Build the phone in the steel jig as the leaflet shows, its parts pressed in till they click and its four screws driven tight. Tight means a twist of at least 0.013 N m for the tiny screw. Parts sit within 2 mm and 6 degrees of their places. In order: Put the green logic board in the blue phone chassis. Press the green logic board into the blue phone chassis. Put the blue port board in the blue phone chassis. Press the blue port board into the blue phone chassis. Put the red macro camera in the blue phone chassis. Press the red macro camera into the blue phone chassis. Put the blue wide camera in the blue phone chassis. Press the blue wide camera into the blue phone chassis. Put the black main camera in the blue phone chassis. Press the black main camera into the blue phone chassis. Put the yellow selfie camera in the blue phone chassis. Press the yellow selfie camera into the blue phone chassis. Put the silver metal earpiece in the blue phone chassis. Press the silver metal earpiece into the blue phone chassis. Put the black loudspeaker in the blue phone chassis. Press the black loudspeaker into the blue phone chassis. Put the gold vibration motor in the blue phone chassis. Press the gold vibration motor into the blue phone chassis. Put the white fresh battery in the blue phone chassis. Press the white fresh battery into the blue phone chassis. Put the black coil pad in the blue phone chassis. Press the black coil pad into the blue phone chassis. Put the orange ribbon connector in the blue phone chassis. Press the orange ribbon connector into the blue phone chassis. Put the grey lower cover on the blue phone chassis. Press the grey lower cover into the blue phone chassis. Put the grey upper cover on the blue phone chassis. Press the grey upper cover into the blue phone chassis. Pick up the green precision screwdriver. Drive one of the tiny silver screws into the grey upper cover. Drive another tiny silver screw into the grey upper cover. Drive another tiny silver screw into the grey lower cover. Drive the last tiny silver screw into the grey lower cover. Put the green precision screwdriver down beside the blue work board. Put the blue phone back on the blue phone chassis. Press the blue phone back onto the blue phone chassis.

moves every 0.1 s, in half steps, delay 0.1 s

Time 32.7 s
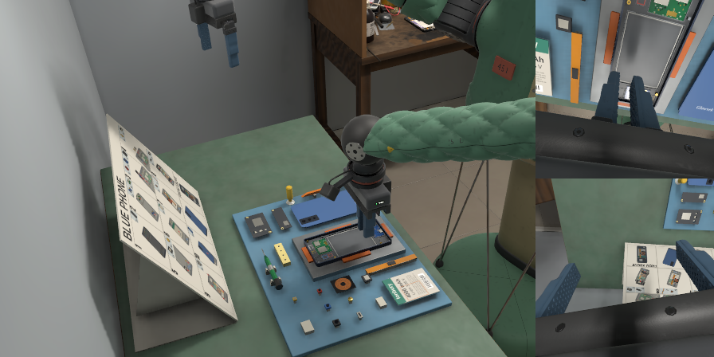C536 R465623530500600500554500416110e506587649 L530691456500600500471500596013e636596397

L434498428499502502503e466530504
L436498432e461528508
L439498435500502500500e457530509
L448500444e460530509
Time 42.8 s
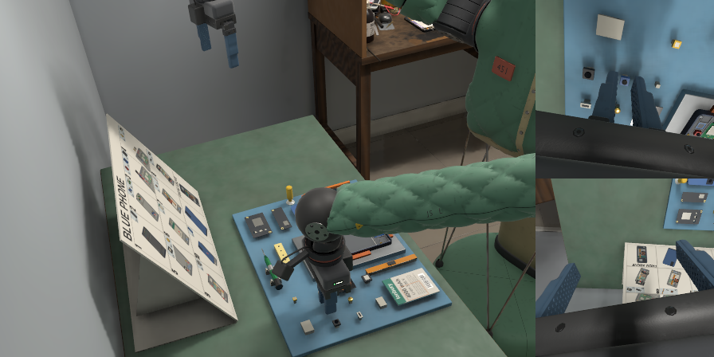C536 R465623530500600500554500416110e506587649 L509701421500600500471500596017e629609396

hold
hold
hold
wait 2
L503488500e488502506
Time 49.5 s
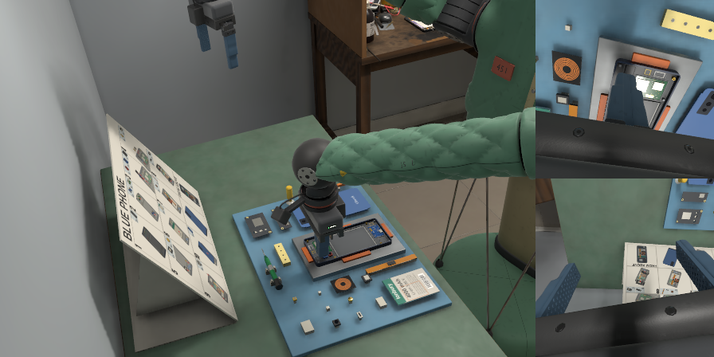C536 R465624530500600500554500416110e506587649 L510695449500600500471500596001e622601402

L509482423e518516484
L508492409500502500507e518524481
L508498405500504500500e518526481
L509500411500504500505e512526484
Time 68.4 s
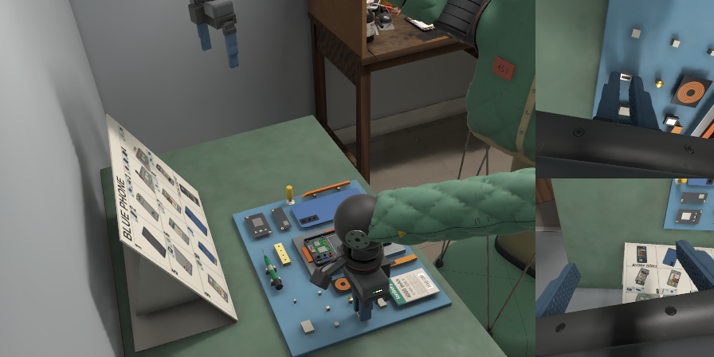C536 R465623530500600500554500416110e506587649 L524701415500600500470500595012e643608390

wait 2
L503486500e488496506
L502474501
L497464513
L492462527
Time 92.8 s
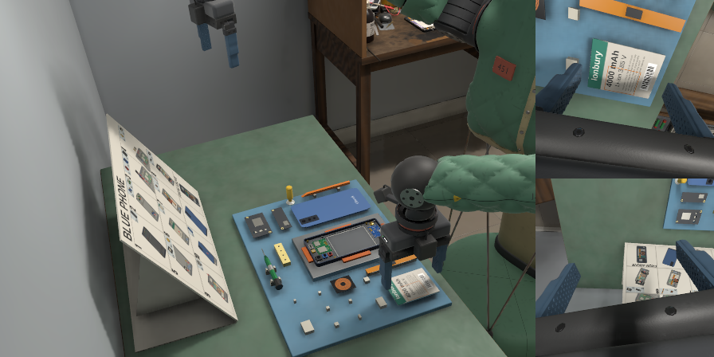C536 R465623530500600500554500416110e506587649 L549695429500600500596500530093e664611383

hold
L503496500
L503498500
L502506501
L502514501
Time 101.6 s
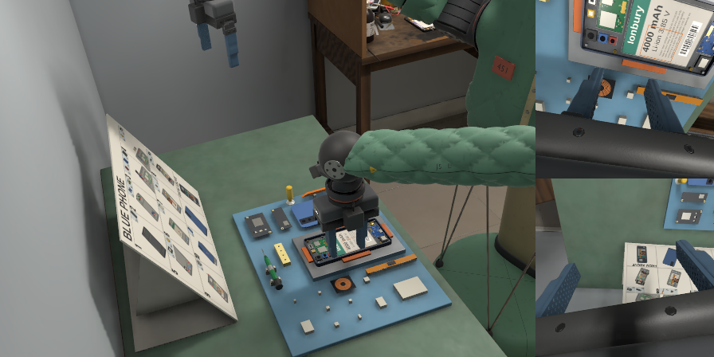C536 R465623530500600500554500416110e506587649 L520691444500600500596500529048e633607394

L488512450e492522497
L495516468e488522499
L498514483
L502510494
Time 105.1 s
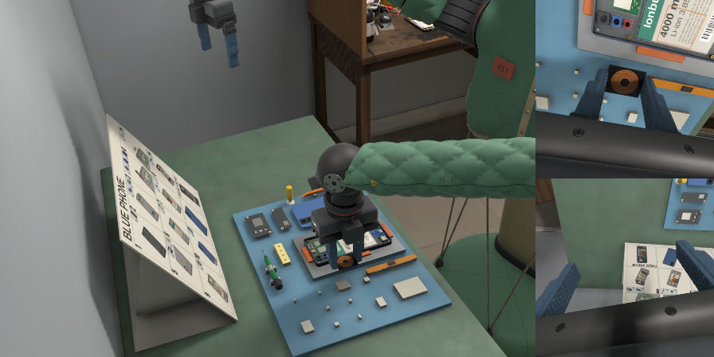C536 R465623530500600500554500416110e506587649 L520693442500600500596500529039e635609393

L527498572
L524508560
L519514543500498500500
L511516524e479510507
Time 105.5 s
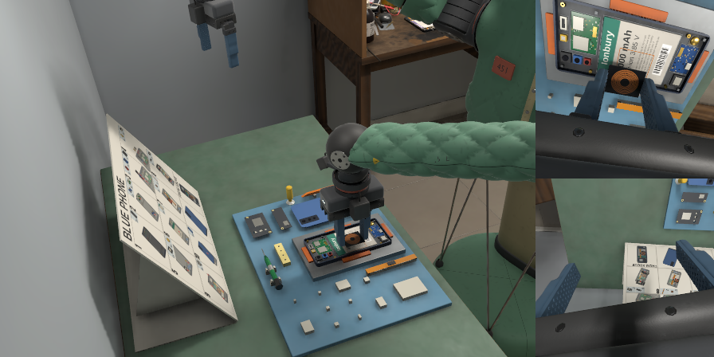C536 R465623530500600500554500416110e506587649 L525693456500600500596500529039e633607395

L505512509e483508505
hold
L503500500
hold
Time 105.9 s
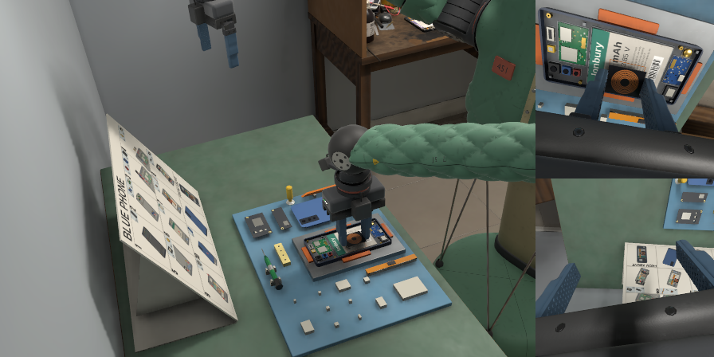C536 R465623530500600500554500416110e506587649 L526696458500600500596500530039e631607395

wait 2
L503502500
L503508500
L503510500
L503506500
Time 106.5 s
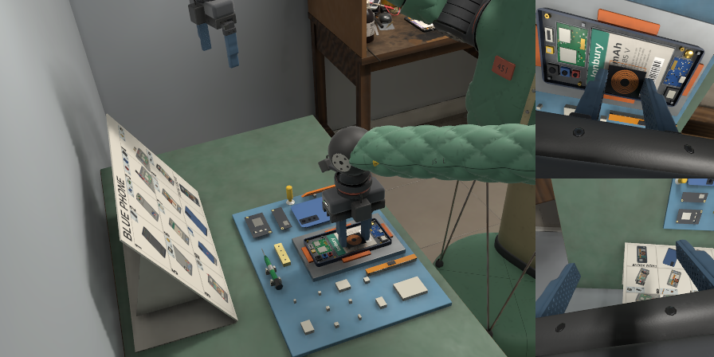C536 R465623530500600500554500416110e506587649 L526697458500600500596500530039e631607395

L503502500
L503500500500500500510
L503498500500500500505
hold
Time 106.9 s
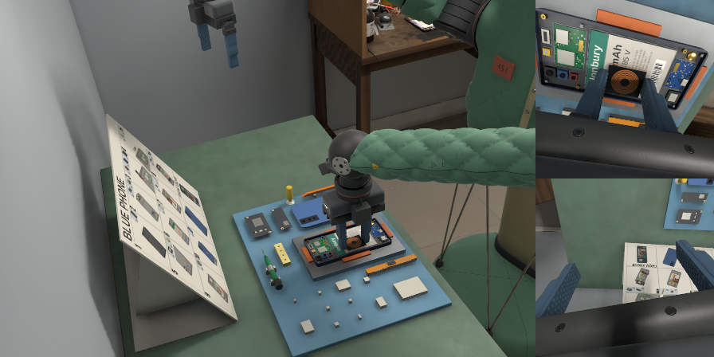C536 R465623530500600500554500416110e506587649 L526699458500600500596500530039e631608395

hold
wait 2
L503494500
L503490500
hold
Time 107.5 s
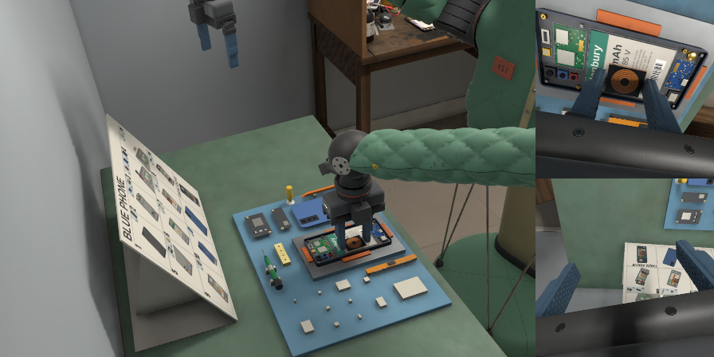C536 R465623530500600500554500416110e506587649 L526698458500600500596500530044e631608395

L503494500
L503496500500500500470
hold
hold
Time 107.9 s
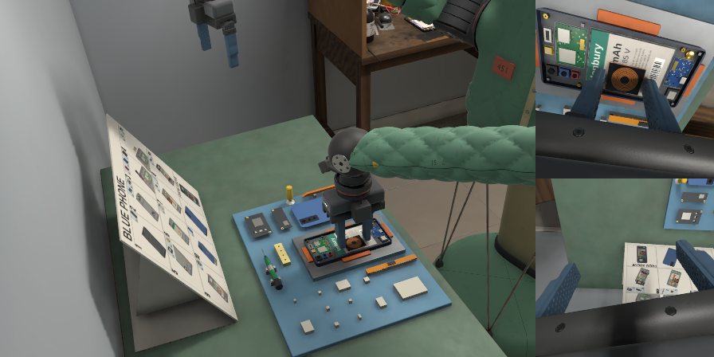C536 R465623530500600500554500416110e506587649 L526697458500600500596500530044e631608395

hold
hold
hold
L503498500
L503504500
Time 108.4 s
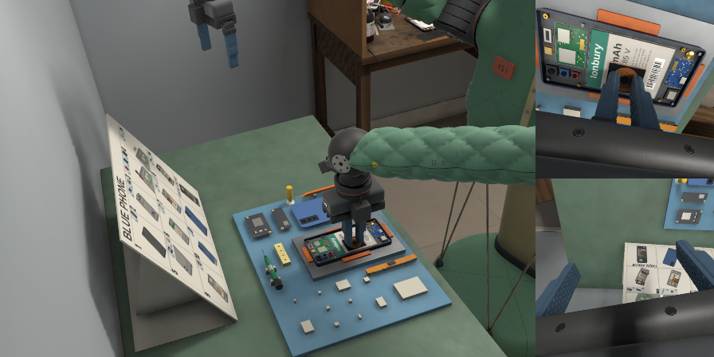C536 R465623530500600500554500416110e506587649 L526697458500600500596500530014e631608395

L503510500
L503512500
L503512500
L503514500
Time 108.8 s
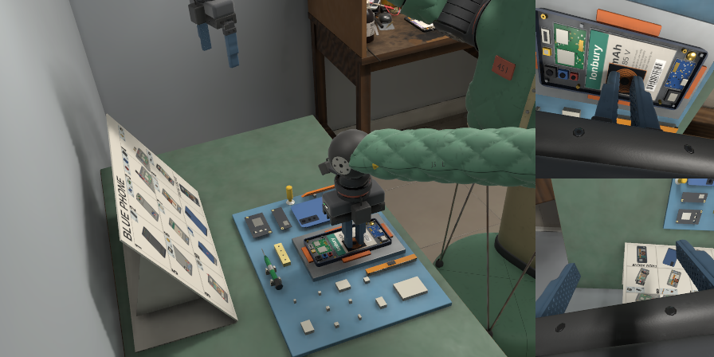C536 R465623530500600500554500416110e506587649 L526698458500600500596500530014e630609395

hold
hold
L503510500
L503506500
L503496500e492502504
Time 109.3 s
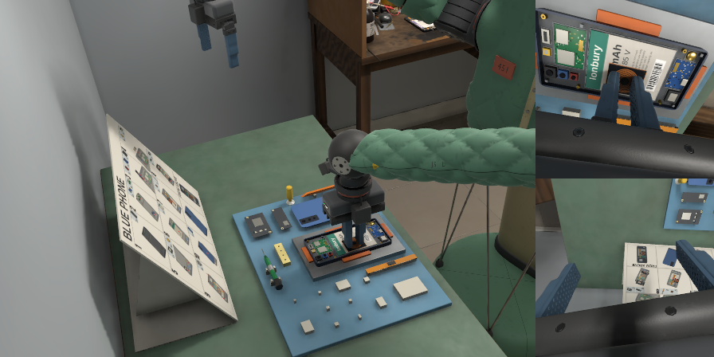C536 R465623530500600500554500416110e506587649 L526698458500600500596500530014e630609395

L503486500e495498503
L504476498502492501500e499496502
L508470496502482501500
L515472491500470500500
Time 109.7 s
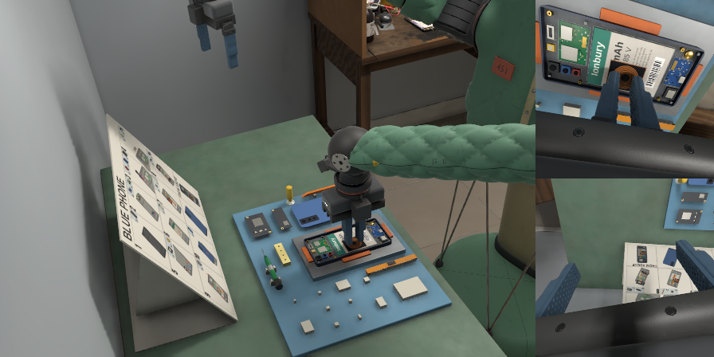C536 R465623530500600500554500416110e506587649 L526696458500600501594500534014e631607395

L518478486500458500500
L524482483500446500500e514488498
L529486479500440500503e520484498
L533490475500436500500e526490493
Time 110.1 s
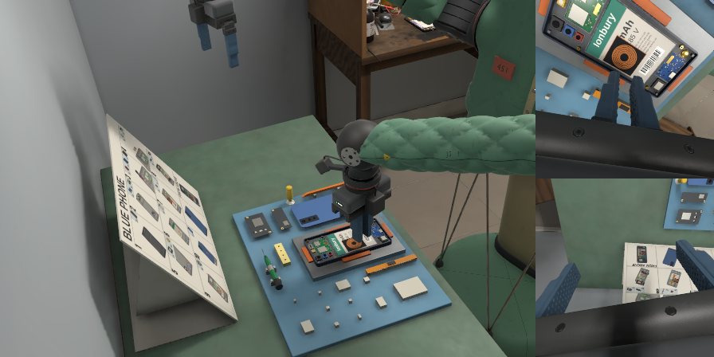C536 R465623530500600500554500416110e506587649 L530691455500600500577500564014e636603394

L536496470500436500500e527496491
L535498472500438500500e525498491
L533500475500438500500e521498493
L529500479500436500500e517498495
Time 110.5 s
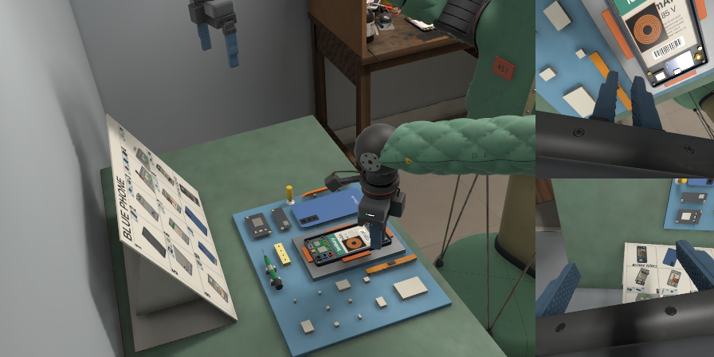C536 R465623530500600500554500416110e506587649 L537691449500600500538500592017e644600392

L525504481500436500500e510500497
L520506485500440500500e503500500
L516508490500444500500e496500502
L511510493500456500500
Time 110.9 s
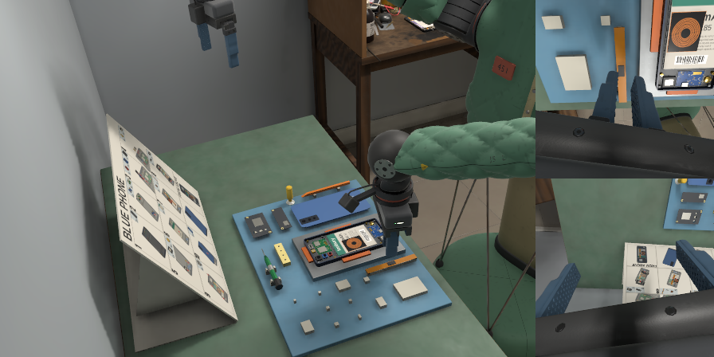C536 R465623530500600500554500416110e506587649 L542693445500600500491500600017e650598391

L505510497500468500500
L503508500500484500500
L503504500500494500500
L503500500500498500500
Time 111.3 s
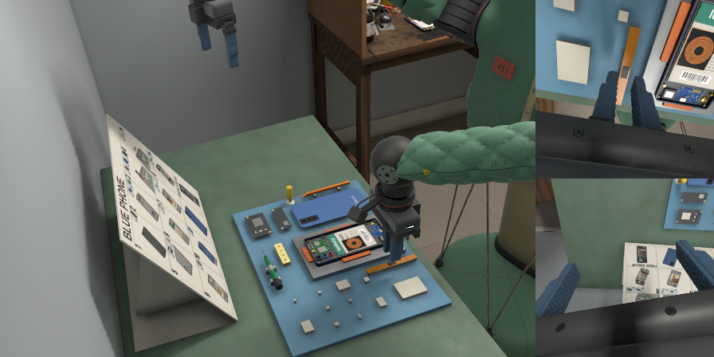C536 R465623530500600500554500416110e506587649 L542695444500600500471500596017e650598391

hold
hold
L503506500
L502514501
L502520501
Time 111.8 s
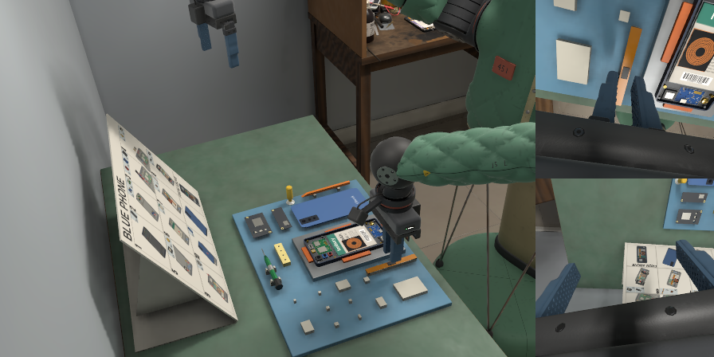C536 R465623530500600500554500416110e506587649 L543696444500600500471500596017e650598391

L503520500500498500500
L503514500
L502508501500500500500e482506504
hold
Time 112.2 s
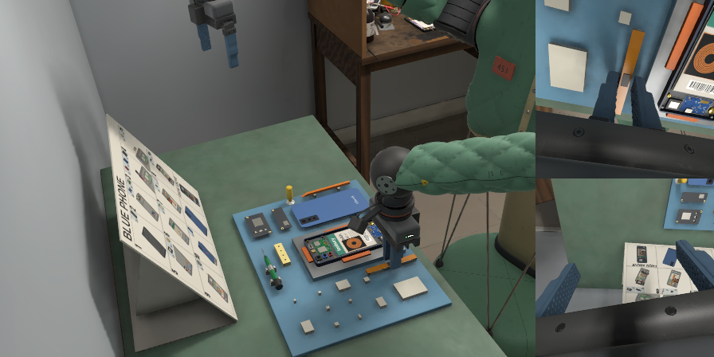C536 R465623530500600500554500416110e506587649 L543700444500600500470500595017e649600391

hold
L503498500
L503500500500500500483
hold
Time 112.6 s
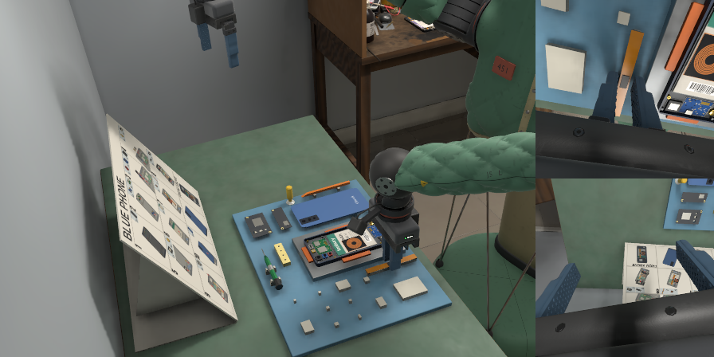C536 R465623530500600500554500416110e506587649 L542701444500600500470500595017e648600391

L503498500
hold
hold
hold
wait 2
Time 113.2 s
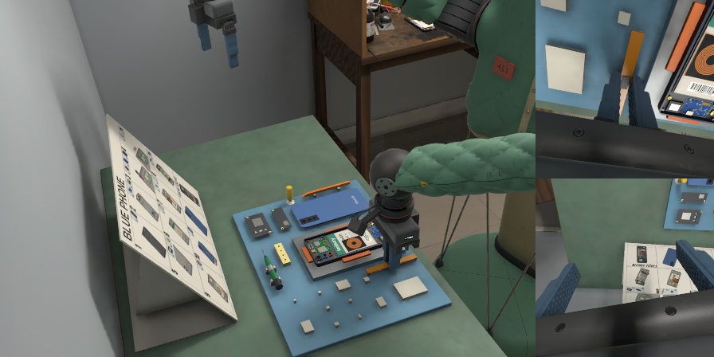C536 R465623530500600500554500416110e506587649 L543701444500600500470500595011e648600391

L503484500
L500470503
L491462511
L480460525
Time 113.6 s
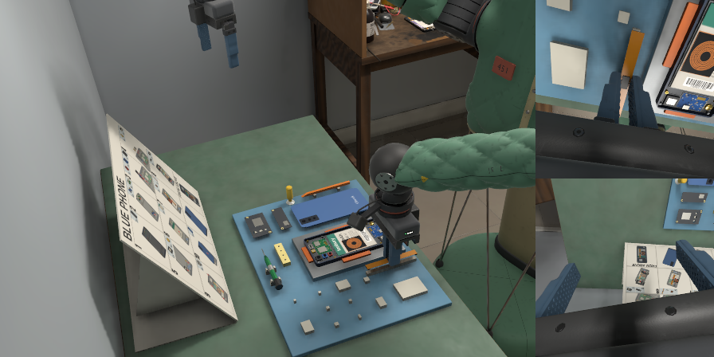C536 R465623530500600500554500416110e506587649 L542697445500600500470500595011e649599391

L465468541e445486525
L452480554e428488533
L447490560e419498535
L450500557e423506534
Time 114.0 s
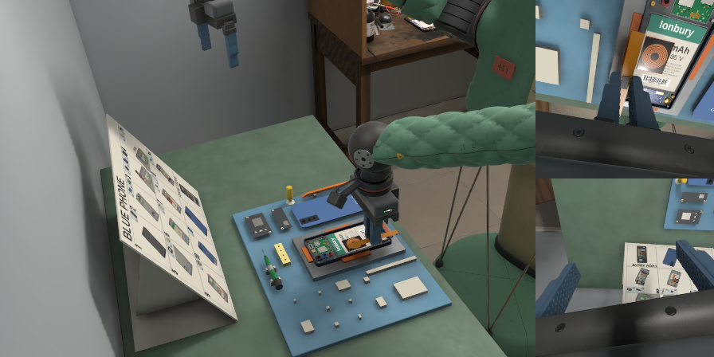C536 R465623530500600500554500416110e506587649 L533692455501600500470500595011e640595396

L460506548e434508529
L470508538
L484510520
L497512508
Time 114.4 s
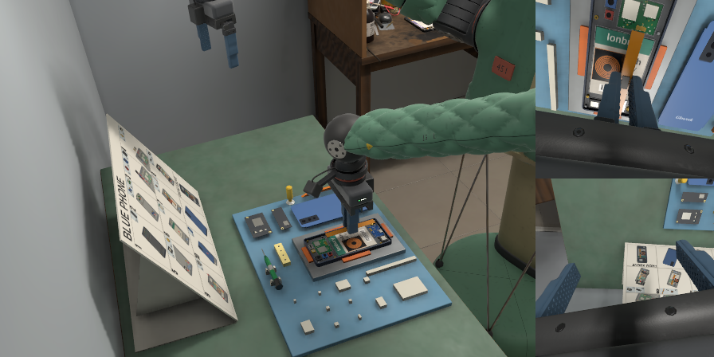C536 R465623530500600500554500416110e506587649 L525694464501600500470500595011e627594402

L502506501
hold
hold
L502504501
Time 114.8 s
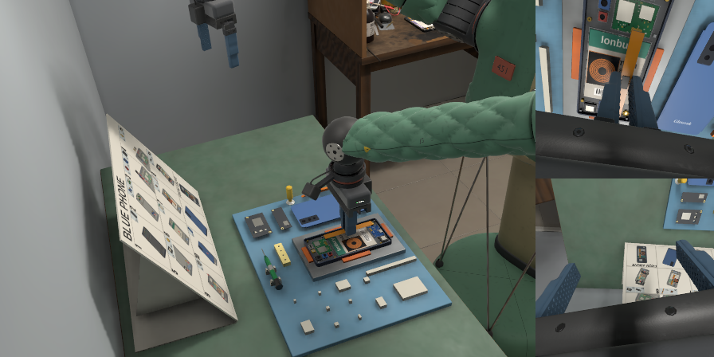C536 R465623530500600500554500416110e506587649 L524695465500600500470500595011e626595403

L501512498
L501512498
L503508500
hold
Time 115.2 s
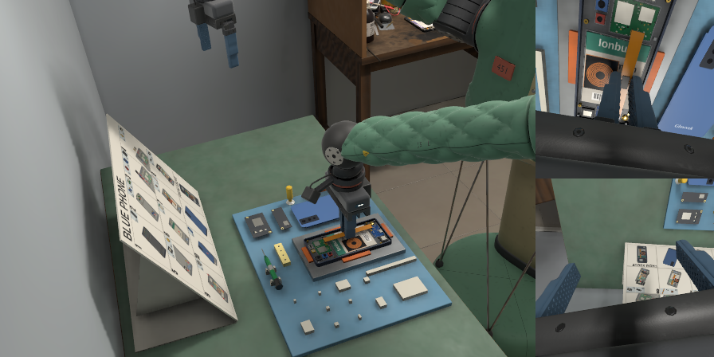C536 R465623530500600500554500416110e506587649 L524698465500600500470500595011e625597403

L503500500499500502510
L503498500499500502504
hold
hold
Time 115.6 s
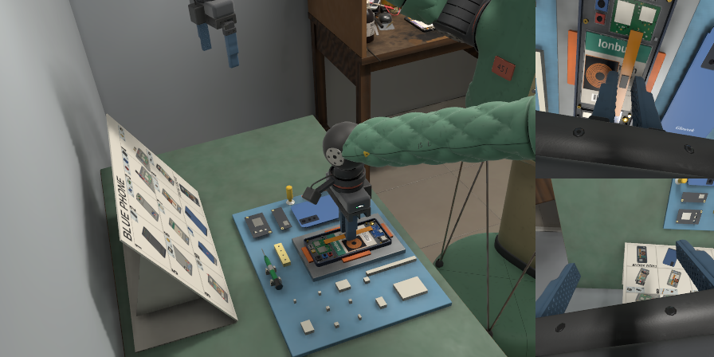C536 R465623530500600500554500416110e506587649 L524698465500600499470500595015e625597403

hold
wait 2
L503494500
L503490500
hold
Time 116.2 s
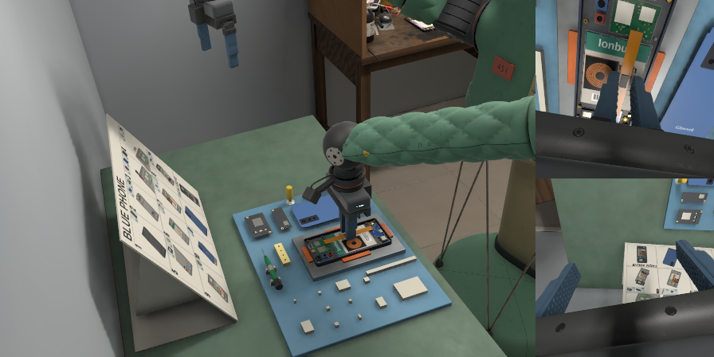C536 R465623530500600500554500416110e506587649 L524698465500600500470500595015e625597403

hold
L501496498500500500485
hold
hold
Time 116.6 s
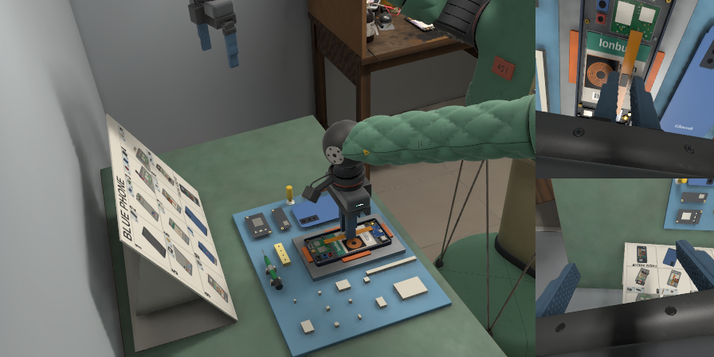C536 R465623530500600500554500416110e506587649 L524697465500600499470500595013e625596403

hold
L503498500
L503504500
L503510500
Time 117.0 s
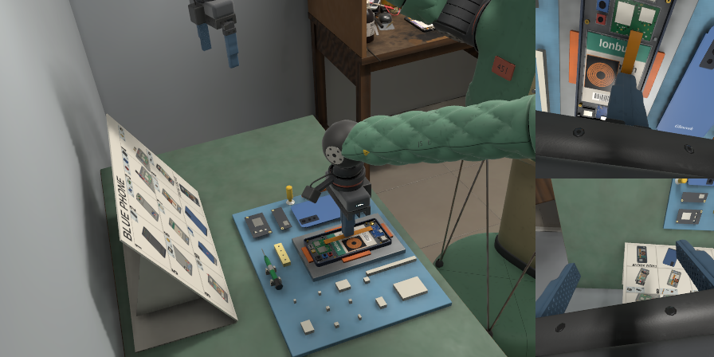C536 R465623530500600500554500416110e506587649 L524698465500600499470500595000e625596403

L503512500
L503516500
hold
hold
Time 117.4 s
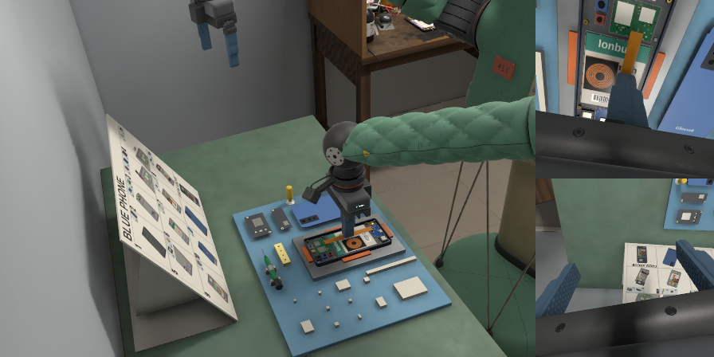C536 R465623530500600500554500416110e506587649 L524698465499600499470501595000e625597402

R505506494500504500491 L503502500e490506503
R508516486500512500481 L504486498e495498503
R517534475500522500500 L505456497e502490504
R527548465500532500485 L507428495e513480503
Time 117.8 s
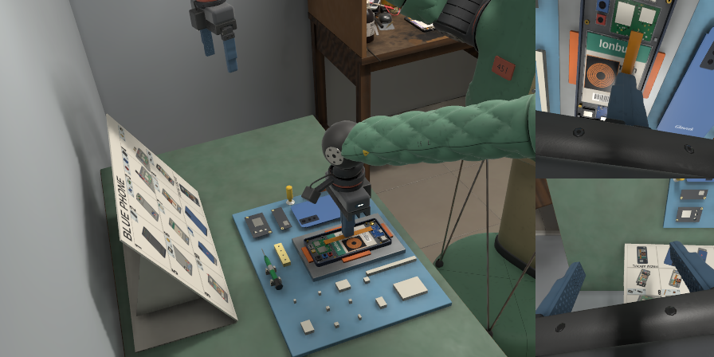C536 R465627528500600500548500412091e505587648 L524697464500600500470501595000e625596403

R532562456499544502500 L507422491e517478501
R533570452499554502491 L509430482e517484498
R534576448500558500500 L510442475e518492494
R532578446500560500490 L512452466e519498492
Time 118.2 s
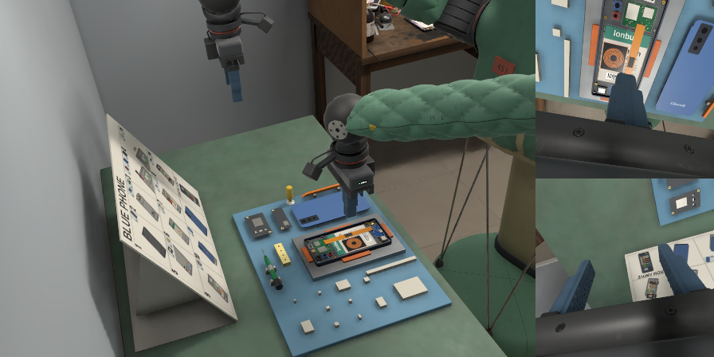C536 R472641519500600500514500401073e504587643 L525681462500600499470500595000e631590403

R531576448500560500500 L513462457e524500489
R530576449500560500491 L518470448e528506484
R534574448499562502500 L524480437e533514478
R534576448499562502491 L527488427e537520476
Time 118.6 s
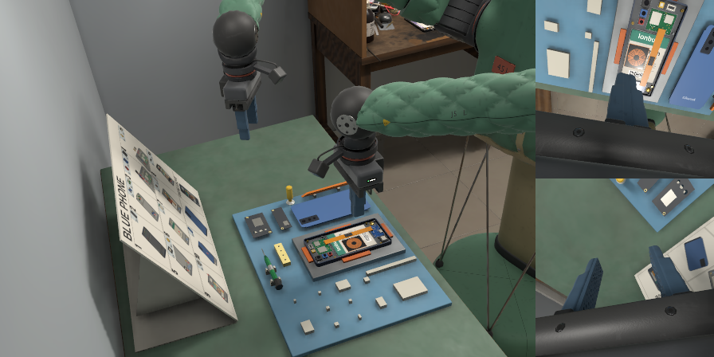C536 R478659507500600501469501405054e502587632 L528674451500600500470500595000e639588400

R534576448499560502500 L531494412e542524472
R532576449498562499491 L534498402e549528470
R530572452498562499500 L535498398e547528473
R527572455499560502500 L533498399e544528476
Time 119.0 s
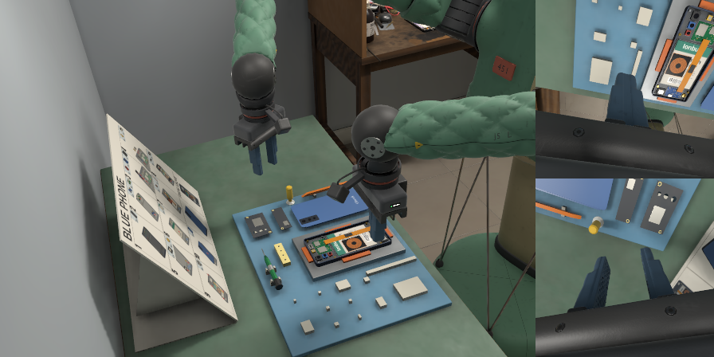C536 R484677495500600500429500430036e500588619 L534674431500600500470500595000e651592393

R522564462499554502500 L533496399e540526478
R519554469500546500500 L533498403e536528480
R515544481500536500500 L529500414e527524485
R509536489499526502497 L524502427e519522489
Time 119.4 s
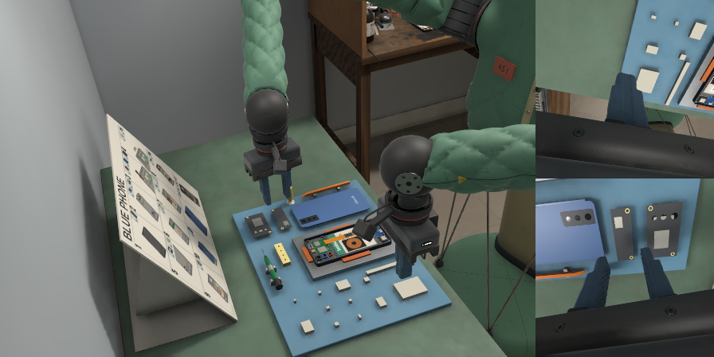C536 R489691487500600501408500462036e500589606 L541674409500600500470500595000e664596388

R504524498497514500500 L519502444e509518492
R502514501 L515508458
R500504503500502500500 L509510476
L505510491
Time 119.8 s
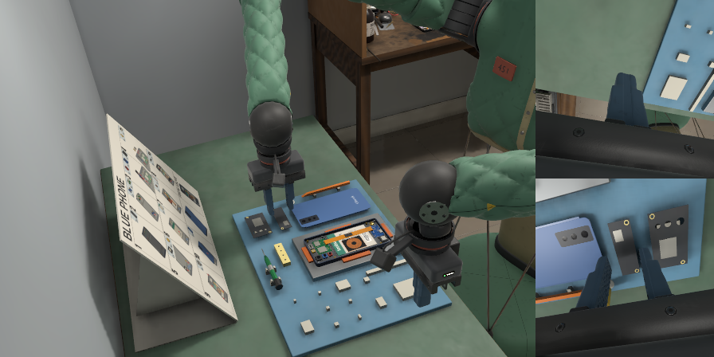C536 R490696486500600500404500470033e499591603 L545676397500600500470500595000e670600386

hold
R500496503
hold
hold
hold
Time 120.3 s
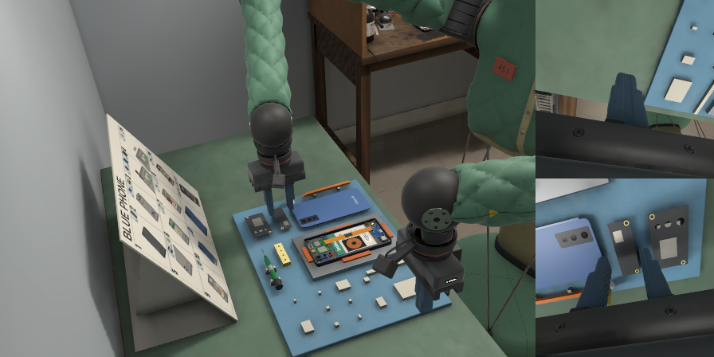C536 R490696486500600500404500471033e499591603 L545677396500600500470500595000e671601385

L500498503
R502496504 L499498504
L498498506
R501494506
hold
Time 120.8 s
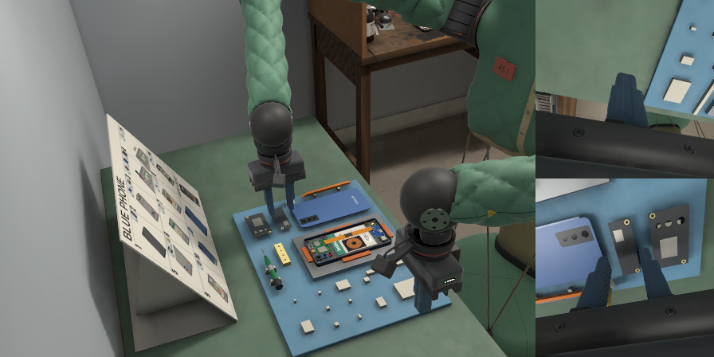C536 R490696486500600500404500471033e499591603 L545677397500600500470500595000e670601385

hold
R502498501
R502502501
R500508500
R498516499
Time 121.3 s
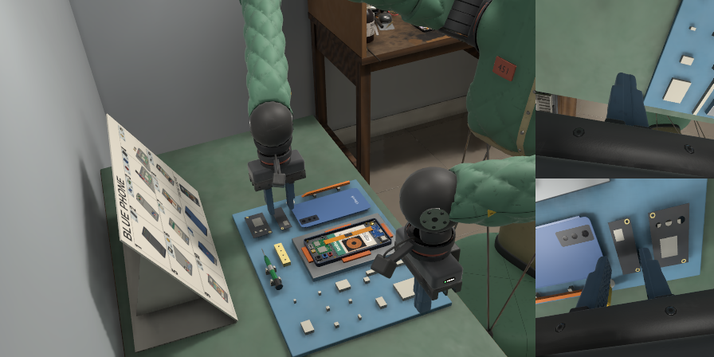C536 R490696486500600500404500471033e499591603 L545677397500600500470500595000e670601385

R500522500498498499500e486536486
R500520503e482544494
R499514504e484542495
R500508503e488534493
